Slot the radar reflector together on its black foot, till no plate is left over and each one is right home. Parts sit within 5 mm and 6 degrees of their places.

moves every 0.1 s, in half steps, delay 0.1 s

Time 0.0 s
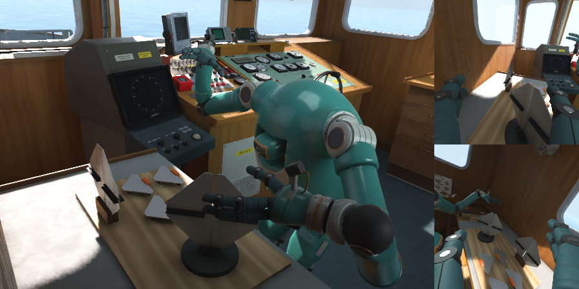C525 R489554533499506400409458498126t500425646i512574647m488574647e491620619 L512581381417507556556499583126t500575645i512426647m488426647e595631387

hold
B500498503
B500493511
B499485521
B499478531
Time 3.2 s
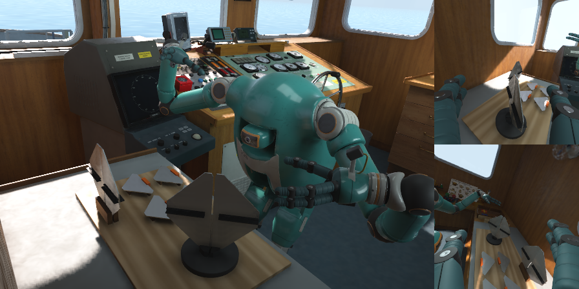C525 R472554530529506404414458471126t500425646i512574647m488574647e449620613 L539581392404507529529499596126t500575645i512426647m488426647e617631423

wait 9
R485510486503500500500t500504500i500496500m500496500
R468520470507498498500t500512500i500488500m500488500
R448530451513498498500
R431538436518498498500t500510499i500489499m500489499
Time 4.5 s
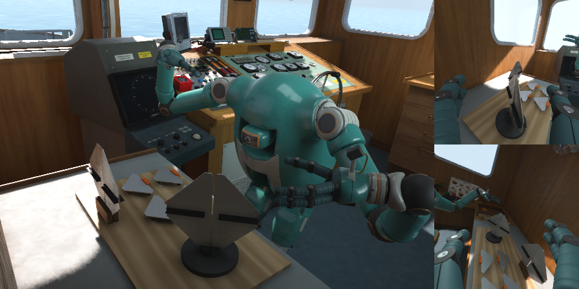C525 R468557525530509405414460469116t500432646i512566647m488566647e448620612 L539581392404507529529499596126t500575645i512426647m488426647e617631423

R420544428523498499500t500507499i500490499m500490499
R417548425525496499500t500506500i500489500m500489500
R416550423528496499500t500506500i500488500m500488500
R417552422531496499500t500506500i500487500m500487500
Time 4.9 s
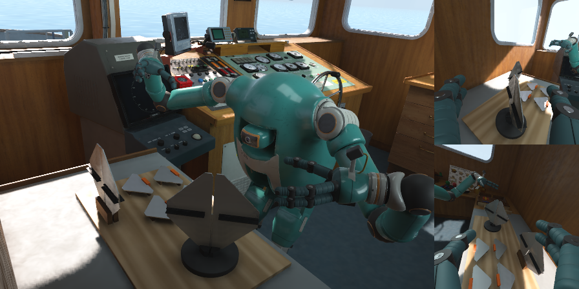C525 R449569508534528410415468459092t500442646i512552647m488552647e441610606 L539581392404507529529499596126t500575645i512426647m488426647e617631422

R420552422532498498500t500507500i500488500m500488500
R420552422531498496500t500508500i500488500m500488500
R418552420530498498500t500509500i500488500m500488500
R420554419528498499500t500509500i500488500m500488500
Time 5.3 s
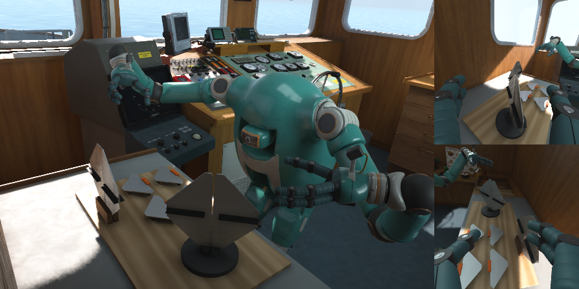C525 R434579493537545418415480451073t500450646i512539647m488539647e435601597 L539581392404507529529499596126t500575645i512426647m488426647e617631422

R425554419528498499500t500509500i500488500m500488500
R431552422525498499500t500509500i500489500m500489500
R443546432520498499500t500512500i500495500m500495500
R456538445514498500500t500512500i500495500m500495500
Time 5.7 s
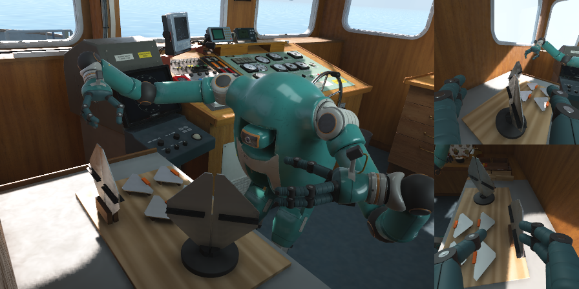C525 R418591476540559430417491445049t500460646i512526647m488526647e431596574 L539581392404507529529499596126t500575645i512426647m488426647e617631423

R470528458508500500500t500512500
R482520469504500501500t500502500
R492510485t500511497i500490497m500490497
R498502496501502501500t500503500i500499500m500499500
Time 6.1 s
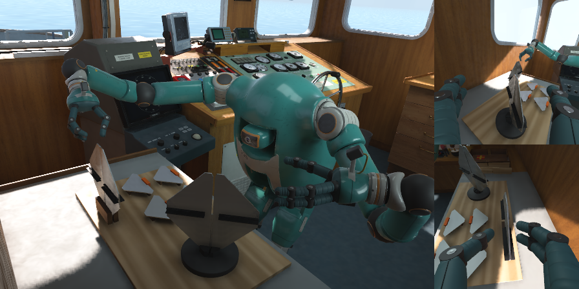C525 R413597468541563434418494444035t500471646i512523647m488523647e431593561 L539581392404507529529499596126t500575645i512426647m488426647e617631422

Rt500511497i500494498m500494498
Rt500500501i500504501m500504501
R500502497t500502501i500498501m500498501
R505510489t500501501i500498501m500498501
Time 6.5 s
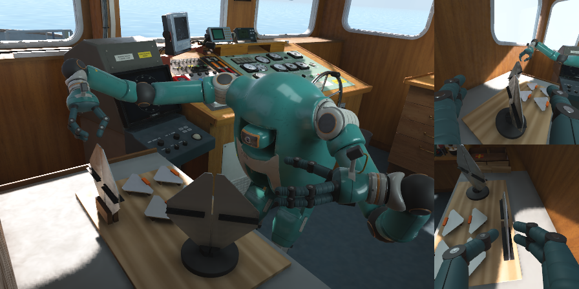C525 R413597468540564434417494445024t500478644i512519645m488519645e431593560 L539581392404507529529499596126t500575645i512426647m488426647e617631423

R512518481500498500500t500503501i500497501m500497501
R516526474t500504500i500496500m500496500
R519528471t500504500i500495500m500495500
R518526473t500505500i500495500m500495500
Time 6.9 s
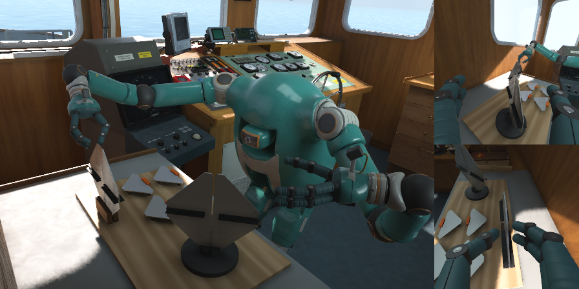C525 R415601464540564434418494444018t500481645i512516647m488516647e432594558 L539581392404507529529499596126t500575645i512426647m488426647e617631423

R515524475t500504500i500495500m500495500
R512522478t500504500i500495500m500495500
R511518483t500504500i500495500m500495500
R508510488t500504500i500495500m500495500
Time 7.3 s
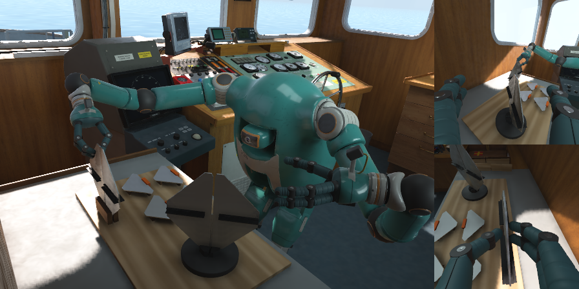C525 R418606459540564434418494444008t500486645i512511647m488511647e432598556 L539581392404507529529499596126t500575645i512426647m488426647e617631423

Rt500504500i500495500m500495500
Rt500504500i500495500m500495500
Rt500502500
Rt500510495i500492496m500492496
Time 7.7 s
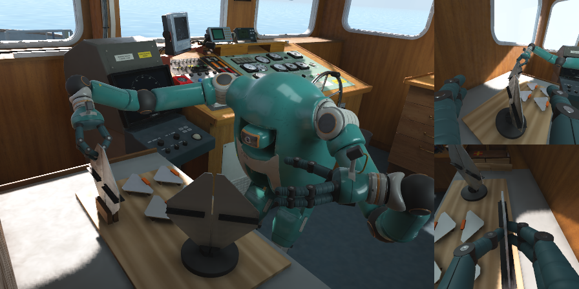C525 R419607458540564434417494444000t500489646i512506647m488506647e433598555 L539581392404507529529499596126t500575645i512426647m488426647e617631423

Rt500521488i500485491m500484491
Rt500529482i500479487m500478487
Rt500527483m500479488
Ri500479488m500479488
R500496500
R500484500
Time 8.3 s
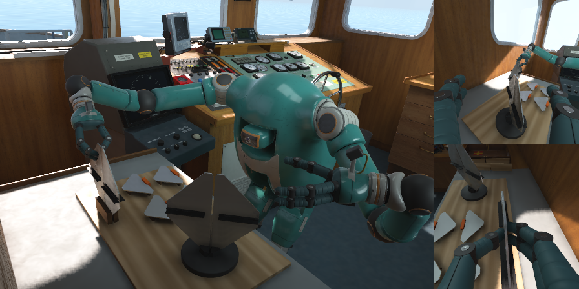C525 R419607458540564434417494444000t500491644i512505646m488505646e433598555 L539581392404507529529499596126t500575645i512426647m488426647e617631423

R500468500
R500454500
R500448500
R500452500
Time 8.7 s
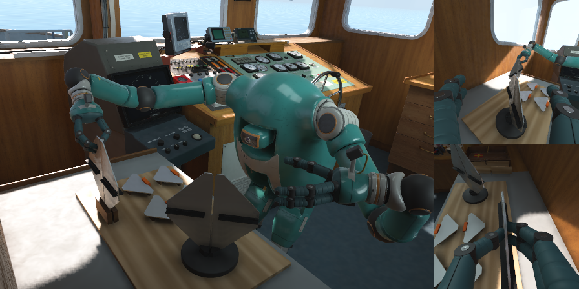C525 R419600458540564434417494444000t500491644i512505646m488505646e432595554 L539581392404507529529499596126t500575645i512426647m488426647e617631423

R500460500
R500476500
hold
hold
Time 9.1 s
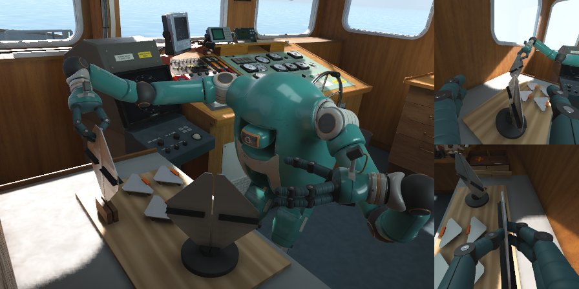C525 R419593458540564434417494444000t500491644i512505646m488505646e432590552 L539581392404507529529499596126t500575645i512426647m488426647e617631423

hold
R517482494499504499500
R538464486499508499500
R561444475500514500500
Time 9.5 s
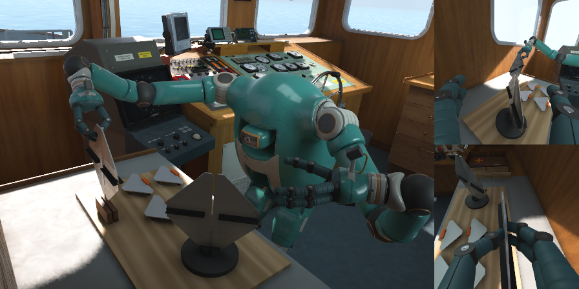C525 R421591457539563433416494446000t500491644i512505646m488505646e432590552 L539581392404507529529499596126t500575645i512426647m488426647e617631423

R581434466500518500500
R594426462497524500500
R599426462497528500500
R601424460499530499500e510458463
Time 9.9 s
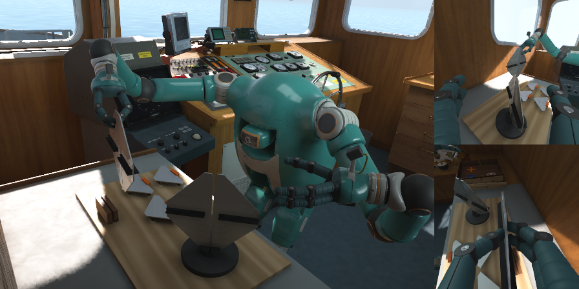C525 R441575448526563427408493461000t500491644i512505646m488505646e433584550 L539581392404507529529499596126t500575645i512426647m488426647e617631423

R602426459499530499500e517452450
R603428457499532499500
R603428457497534497500
R603430457497534497500
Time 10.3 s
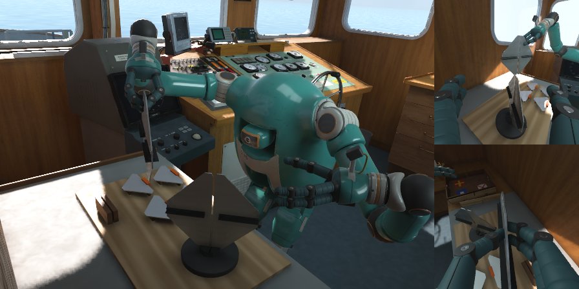C525 R460561440511563423402493481000t500491644i512505646m488505646e436575542 L539581392404507529529499596126t500575645i512426647m488426647e617631422

R605434456499532499500
R606436454497530500500
R605438456497528500500
R598450460499524499500
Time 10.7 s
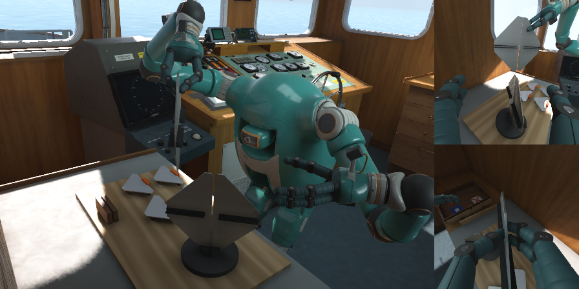C525 R483547431493561421400493504000t500491644i512505646m488505646e448558526 L539581392404507529529499596126t500575645i512426647m488426647e617631422

R587464463499520499500
R567482470499514499500
R547496479499510501500
R529506486
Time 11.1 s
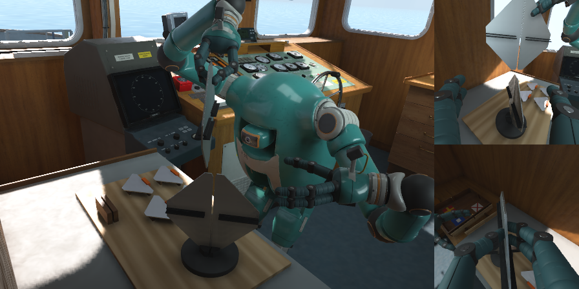C525 R500541423482561423402494518000t500491644i512505646m488505646e465547515 L539581392404507529529499596126t500575645i512426647m488426647e617631423

R518508492497502500500
R511506497499502499500
R507504498
R503502500
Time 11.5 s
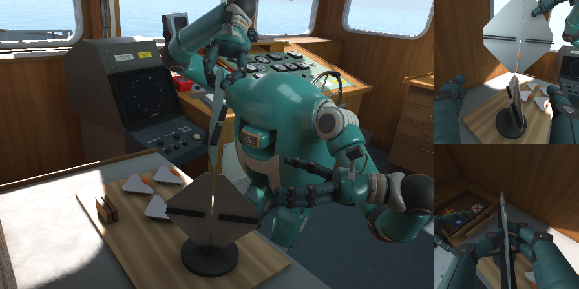C525 R503542422480561423402494520000t500491644i512505646m488505646e469546512 L539581392404507529529499596126t500575645i512426647m488426647e617631423

R501502499
hold
R500500500
hold
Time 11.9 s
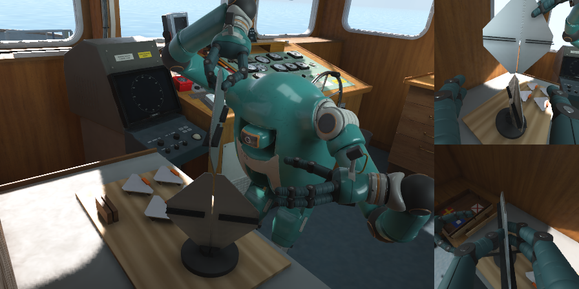C525 R504543421480561423402494520000t500491644i512505646m488505646e469546512 L539581392404507529529499596126t500575645i512426647m488426647e617631423

hold
R499508504499500501500
R499516507
R499524507500502503500
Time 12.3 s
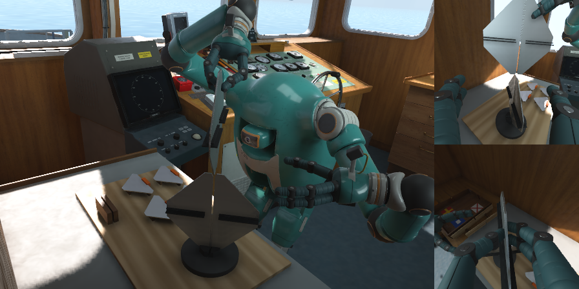C525 R504544422480561423402493520000t500491644i512505646m488505646e468546512 L539581392404507529529499596126t500575645i512426647m488426647e617631422

R499528504e489522498
R500538500
R500548500
R500566500
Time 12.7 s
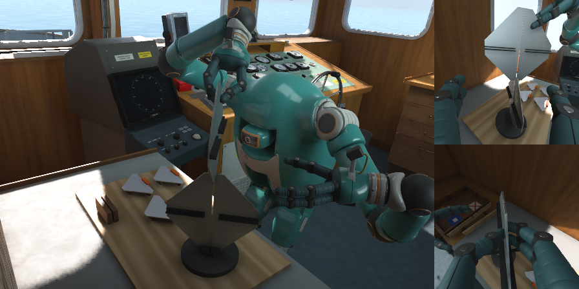C525 R503552422479561423403492521000t500491644i512505646m488505646e466551511 L539581392404507529529499596126t500575645i512426647m488426647e617631422

R501578501
R501582501
R500574500
R500562503
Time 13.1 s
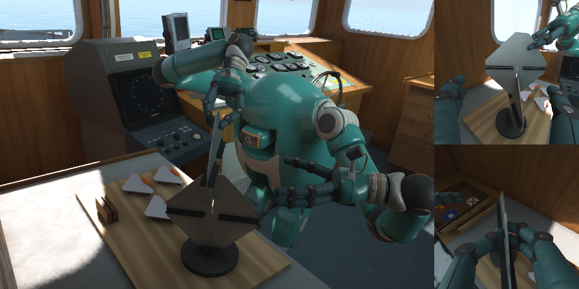C525 R503567422479560423403492521000t500491644i512505646m488505646e461559511 L539581392404507529529499596126t500575645i512426647m488426647e617631422

R501546501
R501538501
R501540501
R499552501
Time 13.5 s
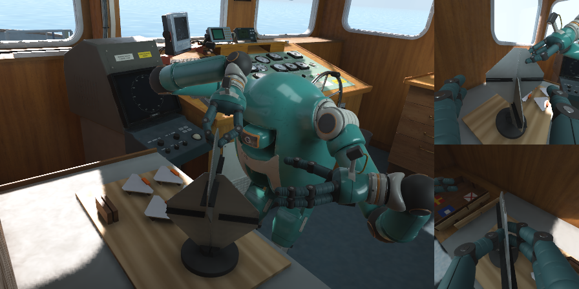C525 R504578422479561423403492521000t500491644i512505646m488505646e459565511 L539581392404507529529499596126t500575645i512426647m488426647e617631422

R499562501
R500570500
R500570500
R501558501
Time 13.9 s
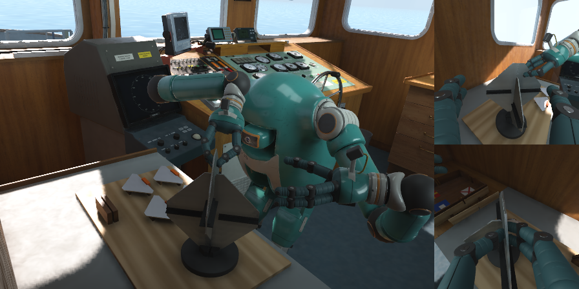C525 R503591422479560423403492521000t500491644i512505646m488505646e457573511 L539581392404507529529499596126t500575645i512426647m488426647e617631422

R500544503
R500534503
R500528503
R500524503
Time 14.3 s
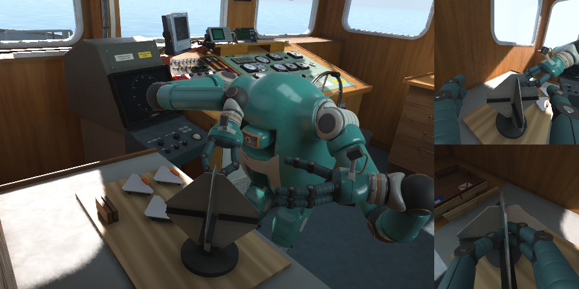C525 R503601422479560423403492521000t500491644i512505646m488505646e456579511 L539581392404507529529499596126t500575645i512426647m488426647e617631422

R500522503
R500514503
hold
Rt500525485i500478488m500478488
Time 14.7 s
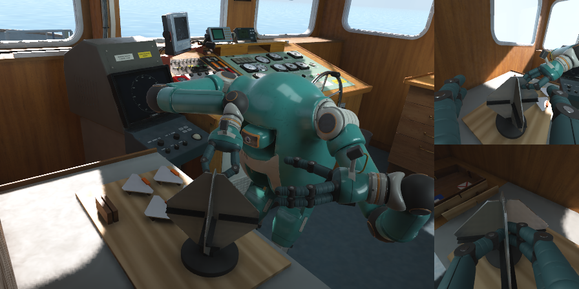C525 R503603422479559422403492521000t500491644i512505646m488505646e456581511 L539581392404507529529499596126t500575645i512426647m488426647e617631423

hold
Rt500520489i500483491m500483491 Lt500496500i500504500m500504500
R499506501t500507497i500494497m500494497 Lt500488500i500512500m500512500
R499500501t500499500i500501500m500501500 Lt500488500i500512500m500512500
Rt500498500i500502500m500502500 Lt500490500i500511500m500511500
R502498504t500497500i500503500m500503500 L499500504t500493500i500511500m500511500
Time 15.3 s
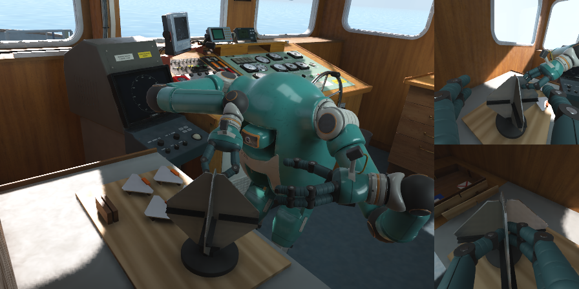C525 R503603422479560423402492521000t500490645i512506646m488506646e456580511 L539582392404507529529499596109t500564646i512437647m488437647e617631423

R505486518t500496500i500504500m500504500 L494506521496502496500t500494500i500511500m500511500
R505470532t500486500i500515500m500515500 L490512543491504492500t500494500i500511500m500511500
R499464548t500488500 L485512574484508485500t500494500i500511500m500511500
R486464558t500492501i500512500m500512500 L480510600478510477500t500493499i500511495m500511495
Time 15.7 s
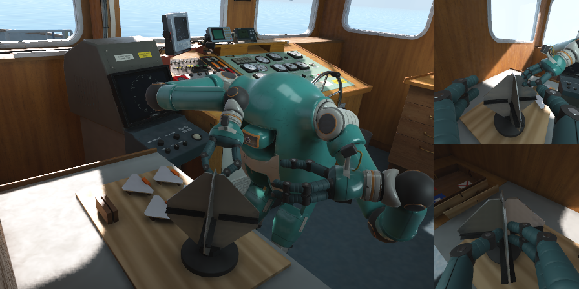C525 R504600426479560423403492521009t500485645i512511646m488511646e455579512 L538583396405511530530501595092t500557646i512448647m488448647e618632423

R457466572501498499500 L477508615472512468500t500492499i500511491m500511491
R432468581 L473508620472514463500t500492499i500513485m500513485
R416472589501498499500 L466510621472516460500t500491497i500512488m500512488
R415476588500498497500 L461512617470518458500t500491493i500511492m500511492
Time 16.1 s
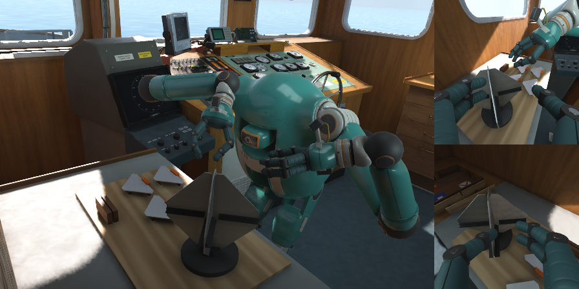C525 R496592441480561423402493520029t500476646i512523646m488522646e445575524 L533586420413537533539511591069t500549645i512463639m488463639e623625421

R420480579500498497500t500499500 L461518603472516460500t500491490i500505497m500505497
R426482570501498499500 L460522589475514463500t500487487i500503499m500503499
R429484567 L459528579479514464500t500489490i500503499m500503499e421410461
R427488566501498499500 L453536574476514464500t500491494i500503500m500503500e380438467
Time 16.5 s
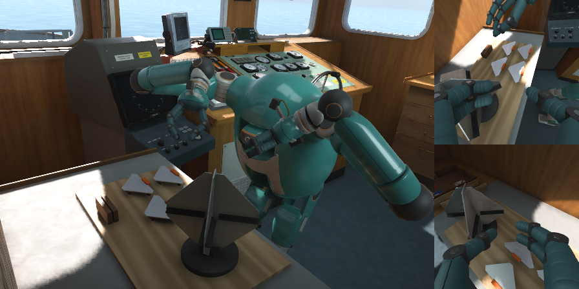C525 R479588458482561423402495518030t500476646i512523646m488523646e433576549 L525590442433567530553515584047t500536636i512472631m488472631e617602411

R423490567503498497500 L447544571476516464500t500494498
R415492573503498497500 L440560570475516460500t500503504i500503499m500503499
R408496578500496497500 L436574569472516457500t500506502i500501500m500501500
R404502582500496497500 L433586566470518458500t500498499
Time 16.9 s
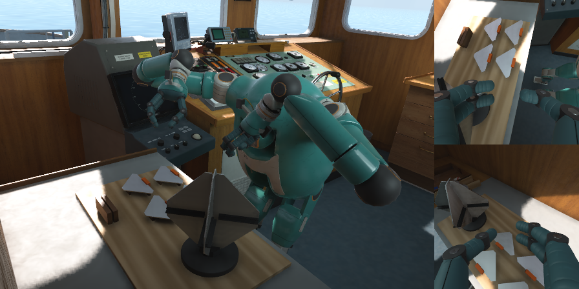C525 R459585475485562423401496516030t500476646i512523646m488523646e432575585 L513603459462590521567511573036t500529631i512476630m488476630e578590407

R404506585 L437592561473516461500e358482543
R408506586501498499500 L444598554476514464500t500494498e385470546
R412506588503496497500 L449600545479512470500e402472548
R412504588 L459590538484510479500e425498545
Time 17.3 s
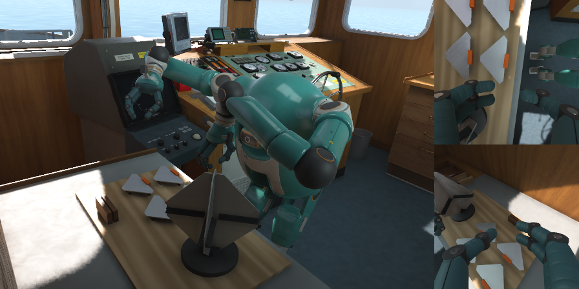C525 R441586492487563423401498514030t500476646i512523646m488523646e441568609 L501621470488599508576504565034t500527630i512476631m488476631e556586414

R412498588 L470574529491506489500e449520534
R425492577 L481554520
R440496564499498499500 L489542512
R456496547 L495520506
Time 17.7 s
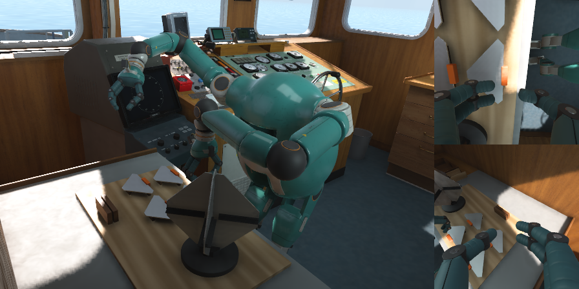C525 R423587510489563423401499514030t500476646i512523646m488523646e460549623 L494637476499600500579500561033t500526630i512476631m488476631e544589422

R470498532 L499508501500500500500
R486500517
hold
hold
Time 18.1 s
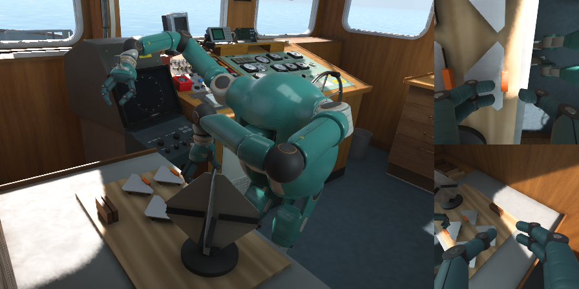C525 R416586517490563423401499512030t500476646i512523646m488523646e463549625 L493640477499600500579501561033t500526630i512476631m488476631e543590423

hold
hold
L499512499t500498500i500503500m500503500
L497526494501498499500t500496500i500505500m500505500
L497536494i500505500m500505500
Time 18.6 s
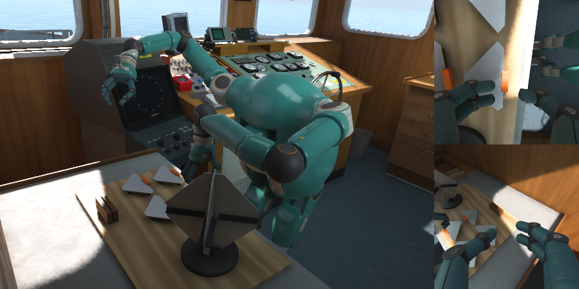C525 R416586517490563423401499513030t500476646i512523646m488523646e463549625 L493641477499600500579501561032t500525630i512476631m488476631e544591423

L498536496500498500500t500496500i500505500m500505500
L499530499t500497500i500505500m500505500
L500524500t500497500i500505500m500505500
L500514500t500497500i500505500m500505500
